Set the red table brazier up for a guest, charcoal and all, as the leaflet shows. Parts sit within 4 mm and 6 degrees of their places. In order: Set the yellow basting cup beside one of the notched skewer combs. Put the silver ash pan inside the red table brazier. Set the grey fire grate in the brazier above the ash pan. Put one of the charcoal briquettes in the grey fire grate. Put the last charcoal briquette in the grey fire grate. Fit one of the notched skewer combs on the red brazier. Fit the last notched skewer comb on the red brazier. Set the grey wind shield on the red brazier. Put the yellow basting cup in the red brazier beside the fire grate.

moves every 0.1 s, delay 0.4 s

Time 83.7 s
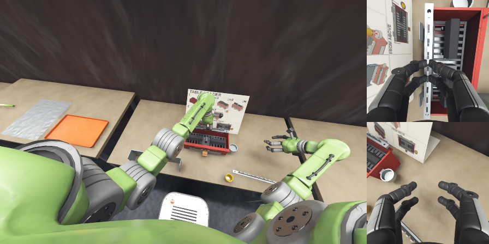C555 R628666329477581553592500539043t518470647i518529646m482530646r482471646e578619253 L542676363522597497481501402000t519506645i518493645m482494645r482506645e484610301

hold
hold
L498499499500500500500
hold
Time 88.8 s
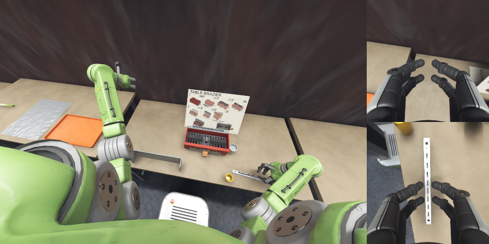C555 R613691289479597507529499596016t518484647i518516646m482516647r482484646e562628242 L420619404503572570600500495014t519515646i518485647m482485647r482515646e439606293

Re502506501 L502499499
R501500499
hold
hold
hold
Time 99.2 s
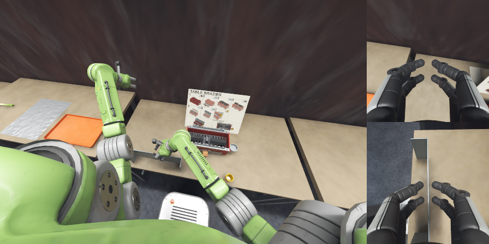C555 R462675319444582510517500599016t519484647i518516646m482516646r482484647e540622248 L421618404503572570600500495014t519515646i518485647m482485647r482515646e440605293

R497510500
R495515501
R494518501
R494519500
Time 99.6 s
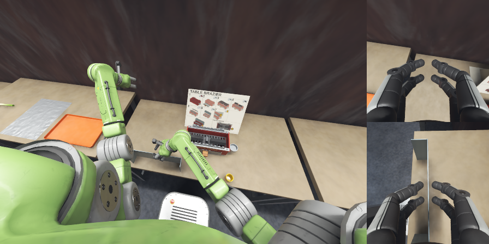C555 R462675319443582510517500599016t519484647i518516646m482516646r482484647e540622248 L421618404503572570600500495014t519515646i518485647m482485647r482515646e440605293

R495516500501501500500t500503500i500498500m500498500r500503500
R497511500t500506500i500496500m500496500r500505500
R499507499i500496500r500505500
R500503499t500506500i500496500m500496500r500505500
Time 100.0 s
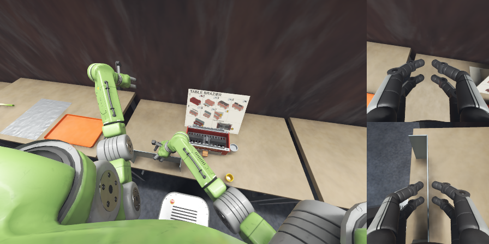C555 R459682319443582509517500599016t519484647i518516646m482516646r482484647e538624250 L421618404503572570600500495014t519515646i518485647m482485647r482515646e440605293

Rt500506500i500496500m500496500r500505500
Rt500505500i500496500m500496500r500505500
Ri500495500m500496500r500505500
Rt500501499i500501500m500498500
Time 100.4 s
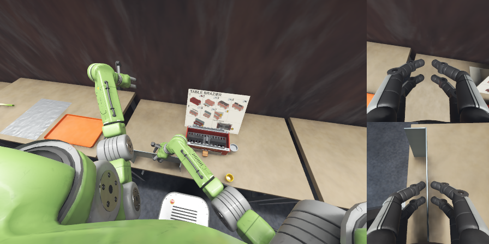C555 R458686320444582510518500598008t519489647i518513646m482513646r482488647e538625250 L421618404503572570600500495014t519515646i518485647m482485647r482515646e440605293

Rt500507497i500492496m500492497r500508496
Rt500513493i500483491m500484492r500516491
Rt500517491i500476488m500478488r500522487
Ri500477488
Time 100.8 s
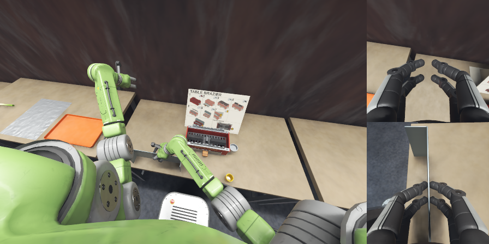C555 R458687320444582510518500598001t519494647i518510647m482510647r482493647e538625251 L421618404503572570600500495014t519515646i518485647m482485647r482515646e440605293

R501494499
R501487499
R500477499
R501469499
R501460499
R501457499
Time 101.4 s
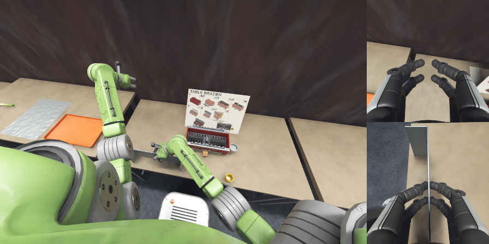C555 R458686320444582510518500598000t519496646i518509646m482508646r482495646e538625250 L421618404503572570600500495014t519515646i518485647m482485647r482515646e440605293

R500462499
R501472499
R501485499
R501493499
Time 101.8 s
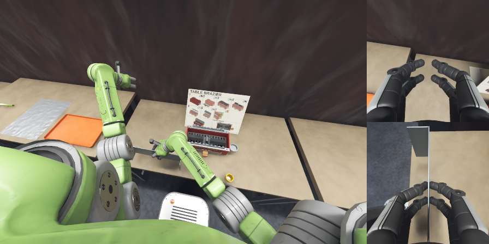C555 R458673320444582511518499598000t519496646i518509646m482508646r482495646e538621250 L421618404503572570600500495014t519515646i518485647m482485647r482515646e440605293

hold
hold
hold
B500493500
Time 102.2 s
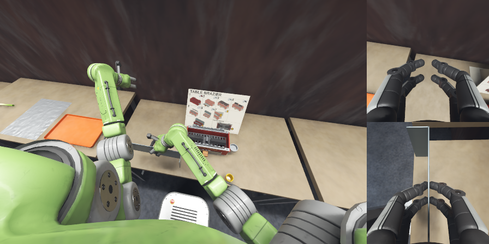C555 R458663320444582511518500598000t519496646i518509646m482508646r482495646e538618250 L421618404503572570600500495014t519515646i518485647m482485647r482515646e440605293

B500481500
B499466500
B499454500
R508497497 B499445499
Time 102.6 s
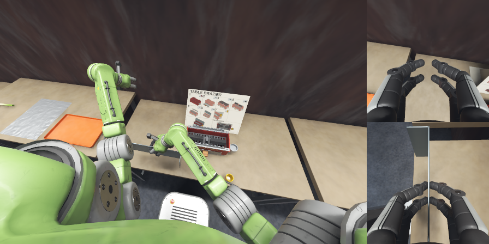C555 R458663320444582510518500598000t519496646i518509646m482508646r482495646e539618250 L421618404504572570600500495014t519515646i518485647m482485647r482515646e441605293

B499439499
B499437499
B499439500
B499445500
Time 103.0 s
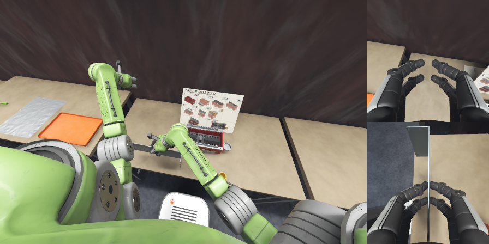C555 R460663319444582511518500598000t519496646i518509646m482508646r482495646e540618249 L423618404504572570600500495014t519515646i518485647m482485647r482515646e442605292

B499453500
B500463499
B500476499
B500490500
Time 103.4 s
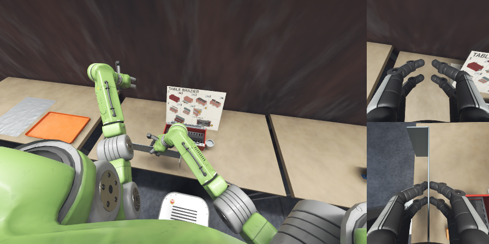C555 R457663320443582511518500598000t519496646i518509646m482508646r482495646e536618250 L420618404503572570600500495014t519515646i518485647m482485647r482515646e438605293

R496500500
hold
hold
hold
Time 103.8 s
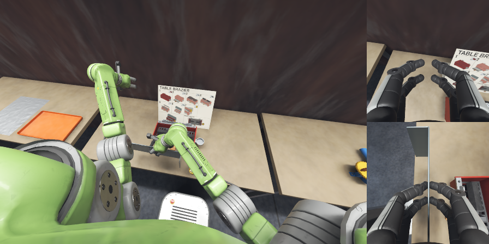C555 R457663320443582511518500598000t519496646i518509646m482508646r482495646e535618251 L420618404503572570600501495014t519515646i518485647m482485647r482515646e437605293

hold
hold
hold
hold
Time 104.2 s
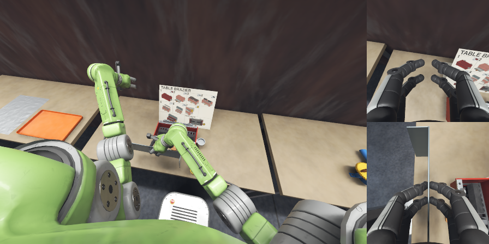C555 R459663319444582510518500598000t519496646i518509646m482508646r482495646e540618250 L421619404504572570600499495014t519515646i518485647m482485647r482515646e442605292

hold
hold
R501490499
R503480500
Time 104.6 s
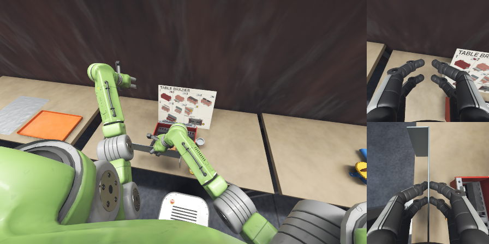C555 R458663320444582511518500598000t519496646i518509646m482508646r482495646e537618250 L421618404503572570600500495014t519515646i518485647m482485647r482515646e439605293

R507472507e497496508 Le500499501
R510471515e495495514
R515473527e494492520
R519479536t500515493m500478488r500520489e495489525
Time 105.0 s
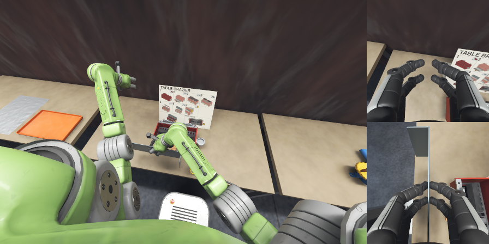C555 R458661320444582511518500598000t519496646i518509646m482508646r482495646e538618250 L421618404503572570600500495014t519515646i518485647m482485647r482515646e440605293

R522484542
R523485544501500500500
R524485544
R525485543
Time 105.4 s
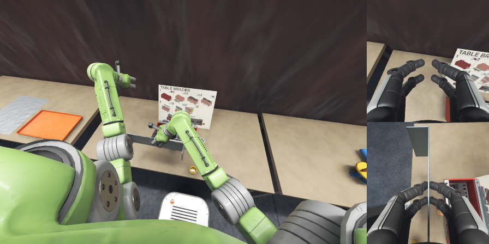C555 R463650328444582511518500598000t519496646i518509646m482508646r482495646e536615255 L421618404503572570600500495014t519515646i518485647m482485647r482515646e440604293

R525485543501501500500
R524485544502501500500
R523486544
R523489541
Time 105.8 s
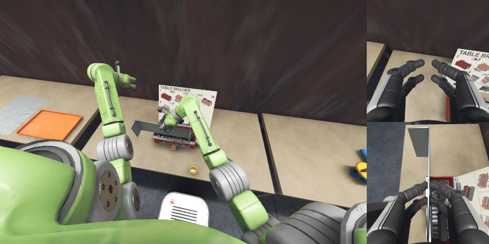C555 R473644349443582510517499598000t519496647i518509646m482508646r482495646e535608271 L421618404503572570600500495014t519515646i518485647m482485647r482515646e440604292

R521499534
R518511526
R513526516
R510535508
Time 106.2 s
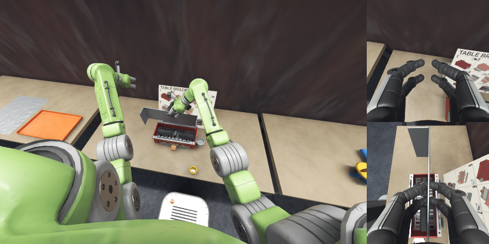C555 R483639368443582511518498598000t519496647i518509646m482508646r482495646e537600286 L421618404503572570600500495014t519515646i518485647m482485647r482515646e440604292

R507534502
R504525500
R502513499
hold
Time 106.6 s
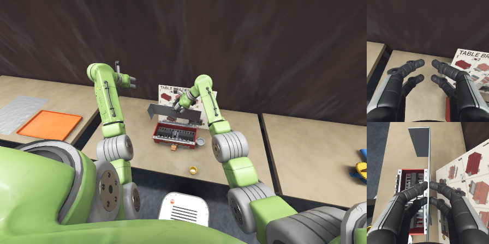C555 R489648376443582512518498598000t519496647i518509646m482508646r482495646e539601293 L421618403503572570600500495014t519515646i518485647m482485647r482515646e440604292

R501499498501500500500
hold
hold
hold
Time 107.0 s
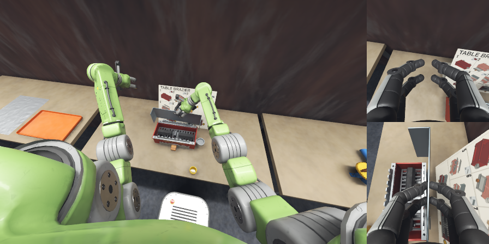C555 R490656377444582512518498598000t519496647i518509646m482508646r482495646e539604293 L421618404503572570600500495014t519515646i518485647m482485647r482515646e440604292

R501498498
hold
R501498498498499500500
R502500498497498501500
R503501498496497502500
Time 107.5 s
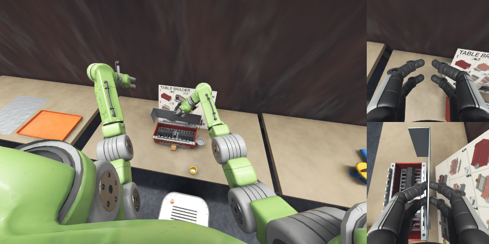C555 R490656377444582513518497598000t519496647i518509646m482508646r482495646e539604293 L421618404503572570600500495014t519515646i518485647m482485647r482515646e440604292

R503504498497498501500
R502506499
R501510498
R501509498
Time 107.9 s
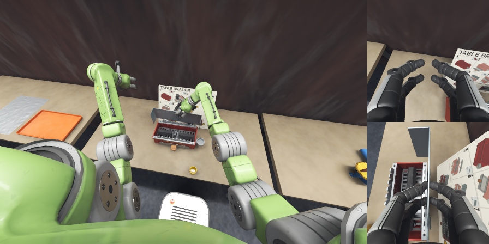C555 R490656377443581509516500599000t519496647i518509646m482508646r482495646e539603294 L421618404503572570600500495014t519515646i518485647m482485647r482515646e440604292

R501510497
R501511497
R501512498
R501511498
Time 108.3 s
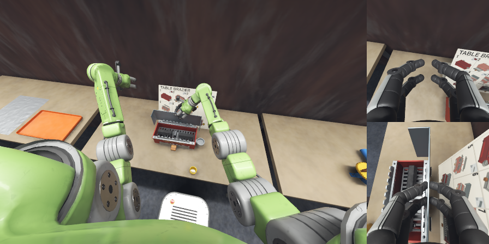C555 R490660377442581506515503599000t519496647i518509646m482508646r482495646e539603296 L421618404503572570600500495014t519515646i518485647m482485647r482515646e440604292

R501508498
R501506498500500500500
R501503498
hold
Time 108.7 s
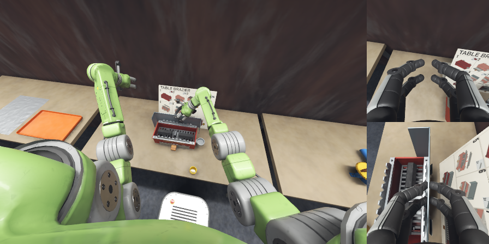C555 R490666376442581507515503599000t519496647i518509646m482508646r482495646e539605296 L421618404503572570600500495014t519515646i518485647m482485647r482515646e440604292

hold
hold
hold
hold
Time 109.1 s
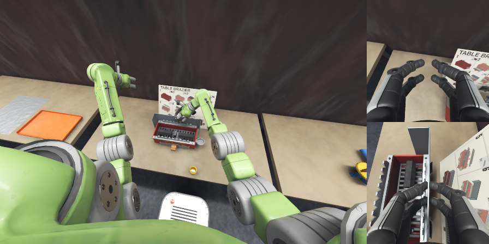C555 R490668376442581506515503599000t519496647i518509646m482508646r482495646e539606296 L421618404503572570600500495014t519515646i518485647m482485647r482515646e440604292

R502498498t500515491i500478489
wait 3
R501499498t500508496i500489495m500489495r500510495
Rt500500501i500499500m500499500r500501500
Rt500499500i500501500m500501500r500499500
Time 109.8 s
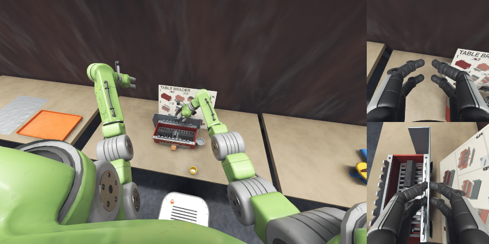C555 R490668376442581507515503599000t519495647i518509646m482508646r482494646e539606296 L421618404503572570600500495014t519515646i518485647m482485647r482515646e440604292

Rt500499500i500502500m500501500r500499500
Rt500499499m500502499r500499499
Rt500498499i500502499m500502499r500498499
R502494498t500491499i500507500m500508500r500492500
R504488498t500492500i500506500m500506501
R506479498i500503501m500503501
R507473497500499501500t500497500i500502500m500502500r500496500
R507468494t500492500i500507500m500507500r500492500e504494496
R507469489501498501500t500487500i500512500m500512500r500487500
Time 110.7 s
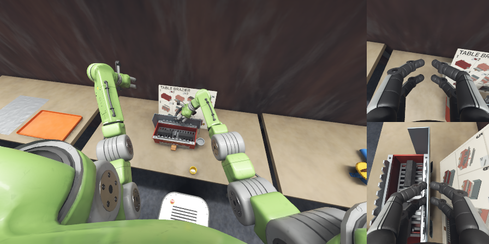C555 R491667376442581507515503599011t519487646i518515646m482515646r482488646e540605296 L421618404503572570600500495014t519515646i518485647m482485647r482515646e440604292

R509479478502498500500t500486500i500514500m500514500r500485500
R511491468501497499500
R514504457501497498500m500506500
R516512451501497498500
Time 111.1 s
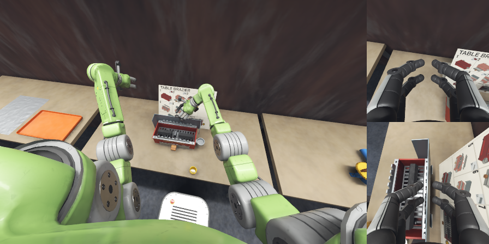C555 R493657375442581507514502599021t519482646i518518646m482518646r482482646e541603294 L421618404503572570600500495014t519515646i518485647m482485647r482515646e440604292

R517517449501497498500
R517517450500497498500
R517517450500497498500
R517517450501497498500
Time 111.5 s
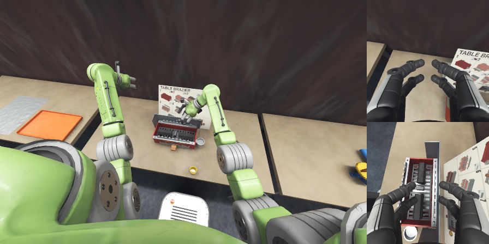C555 R498653361443582507511499599048t519468646i518532646m482532646r482468646e544610277 L421618404503572570600500495014t519515646i518485647m482485647r482515646e440604292

R517518449501497497500
R517518449501497497500
R517517449501497498500
R517518450500497498500
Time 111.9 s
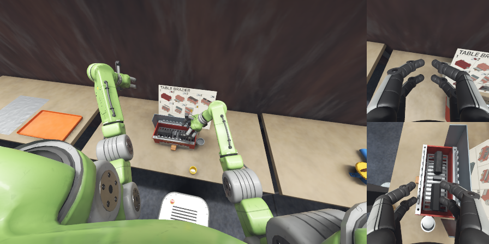C555 R504660341445583507507497600048t519468646i518532646m482532646r482467646e547616257 L421618404503572570600500495014t519515646i518485647m482485647r482515646e440604293

R515522454499496497500
R513526458499495497500
R512532465498495497500
R510535471496495497500
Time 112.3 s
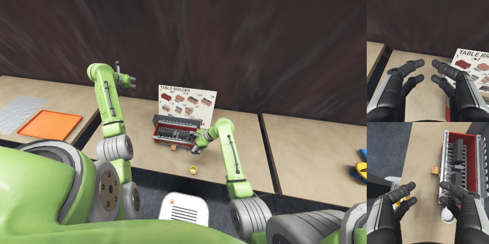C555 R511667320448585507504494600048t519468646i518532646m482532646r482467646e549618237 L421618404503572570600500495014t519515646i518485647m482485647r482515646e440604293

R507531479496495497500
R505524485497496498500
R503513492
hold
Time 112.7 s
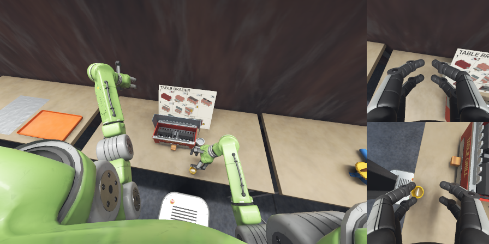C555 R517678305451587502497496600048t519468646i518532646m482532646r482467646e550620226 L421618404503572570600500495014t519515646i518485647m482485647r482515646e440604293

hold
hold
R500500499
R500501499
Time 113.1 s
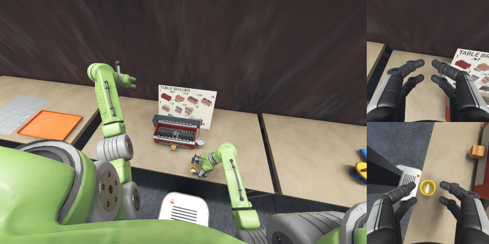C555 R518687299453588497493500600048t519468646i518532646m482532646r482467646e550622225 L421618404503572570600500495014t519515646i518485647m482485647r482515646e440604293

R499505500
R497510500
R495516499
R495519499
R496518499
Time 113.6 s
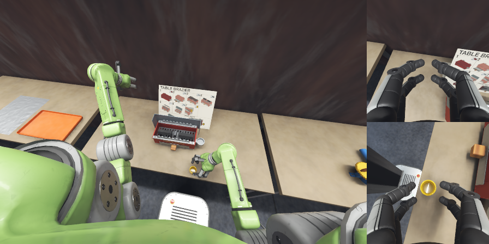C555 R518687299453588497493500600048t519468646i518532646m482532646r482467646e550622225 L421618404503572570600500495014t519515646i518485647m482485647r482515646e440604293

R496516499t500502500i500498500m500498500r500503500
R497513499500500500500t500508500i500492500m500492500r500508500
R499509499t500512500i500489500m500489500r500512500
Rt500511500i500489500m500489500r500512500
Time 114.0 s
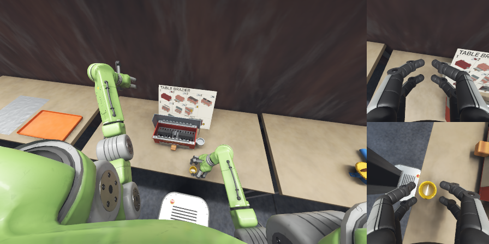C555 R516694300453588497493500600048t519468646i518532646m482532646r482467646e550625226 L421618404503572570600500495014t519515646i518485647m482485647r482515646e440604293

Rt500502499i500497499m500497499r500503499
Rt500506498i500489497m500489497r500510497
R500500499t500512495i500481493m500481493r500519493
Rt500515494i500479492m500478492r500522491
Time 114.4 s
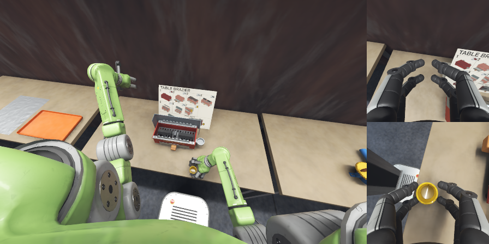C555 R515699299453588496492500600031t519477646i518524646m482524646r482476647e550626227 L421618404503572570600500495014t519515646i518485647m482485647r482515646e440604293

hold
Rt500513495
Rr500521492
hold
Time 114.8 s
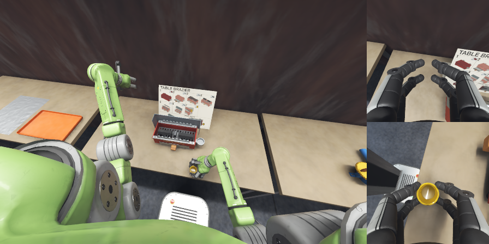C555 R515699300453588496493500600026t519479646i518521646m482522646r482478646e550626227 L421618404503572570600500495014t519515646i518485647m482485647r482515646e440604293

hold
hold
R500500499
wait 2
R500495499
R500489500
R501482503500501500500
R502478508500503500500
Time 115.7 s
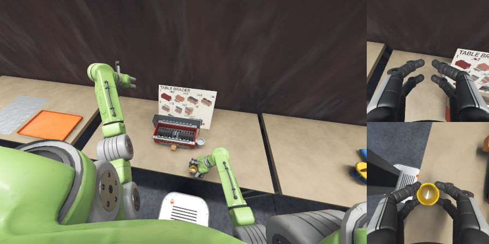C555 R515699300453588497493500600025t519480645i518521646m482522646r482479646e550626227 L421618404503572570600500495014t519515646i518485647m482485647r482515646e440604293

R503474516500507499500
R505472524500511499500
R507469530500513499500
R509468532501514499500
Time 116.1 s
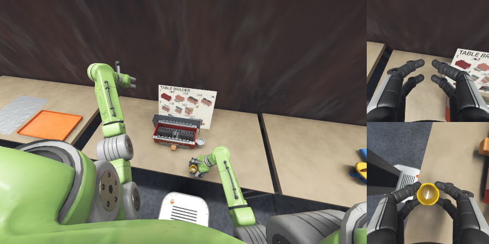C555 R515694301453588497494500600025t519480645i518521646m482522646r482479646e550624227 L421618404503572570600500495014t519515646i518485647m482485647r482515646e440604293

R513465531501512499500
R516465527501510499500
R517468526502508499500
R517475525501507499500
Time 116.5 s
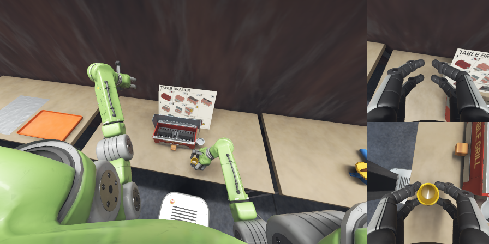C555 R517682312455589504510500600025t519480645i518521646m482522646r482479646e550621233 L421618404503572570600500495014t519515646i518485647m482485647r482515646e440604293

R515489528501508499500
R511503531500509499500
R508517532499510500500
R506523531499510500500
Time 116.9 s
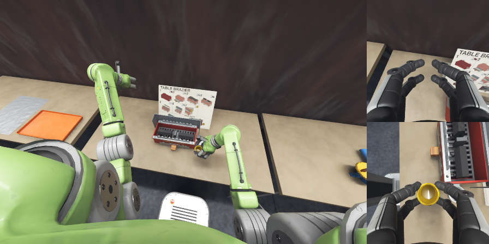C555 R524669324457589512524498597025t519480645i518521646m482522646r482479646e550617240 L421618404503572570600500495014t519515646i518485647m482485647r482515646e440604293

R504522524500509499500
R502515517501506499500
R501508508501503500500
hold
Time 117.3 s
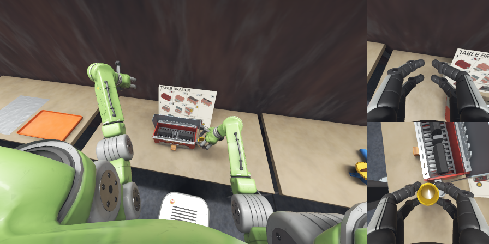C555 R528672337459590516536500593025t519480645i518521646m482522646r482479646e550618251 L421618404503572570600500495014t519515646i518485647m482485647r482515646e440604293

hold
hold
R500502499500501499500
R500505499
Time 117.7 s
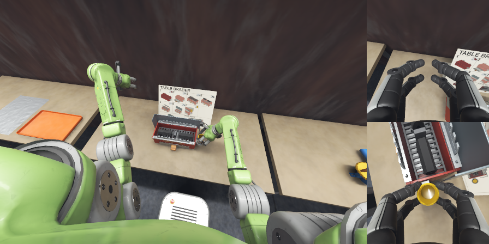C555 R529677344461590519543500590025t519480645i518521646m482522646r482479646e550620254 L421618404503572570600500495014t519515646i518485647m482485647r482515646e440604292

R501509499
R501512498t499512496i501480492m501479491r501521492
R501513498
R500511499
